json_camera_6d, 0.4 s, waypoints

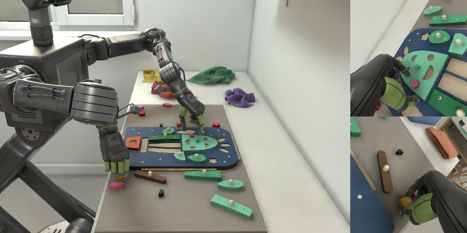R -166 180 1029, -2 90 43, 47 38 -80, 13, tips 15 27 124, 15 66 126, 6 44 74, -10 40 66, -21 39 59. L 61 50 1230, -1 91 42, -85 -23 48, 28, tips 15 -17 125, 15 -78 125, 7 -44 68, -10 -41 59, -22 -39 54. Base. Camera 1433, 1 -90 -43
{"right": {"position": [-0.166, 0.180, 1.029], "rotation": [0.885, -0.184, 0.428, 0.466, 0.384, -0.797], "gripper": 0.013, "thumb": [0.015, 0.027, 0.124], "index": [0.015, 0.066, 0.126], "middle": [0.006, 0.044, 0.074], "ring": [-0.010, 0.040, 0.066], "little": [-0.021, 0.039, 0.059]}, "left": {"position": [0.061, 0.050, 1.230], "rotation": [-0.533, 0.353, -0.769, -0.846, -0.231, 0.480], "gripper": 0.028, "thumb": [0.015, -0.017, 0.125], "index": [0.015, -0.078, 0.125], "middle": [0.007, -0.044, 0.068], "ring": [-0.010, -0.041, 0.059], "little": [-0.022, -0.039, 0.054]}, "base": [0.000, 0.000, 0.000]}

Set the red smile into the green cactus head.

{"right": {"position": [-0.162, 0.160, 1.024], "rotation": [0.885, -0.184, 0.428, 0.466, 0.383, -0.798], "gripper": 0.000, "thumb": [0.016, 0.036, 0.122], "index": [0.016, 0.056, 0.123], "middle": [0.006, 0.044, 0.069], "ring": [-0.010, 0.040, 0.060], "little": [-0.020, 0.040, 0.055]}, "left": {"position": [0.036, 0.007, 1.302], "rotation": [-0.419, 0.386, -0.822, -0.908, -0.183, 0.377], "gripper": 0.027, "thumb": [0.015, -0.017, 0.125], "index": [0.015, -0.076, 0.126], "middle": [0.006, -0.044, 0.074], "ring": [-0.010, -0.041, 0.064], "little": [-0.021, -0.040, 0.058]}, "base": [-0.001, 0.000, 0.000]}
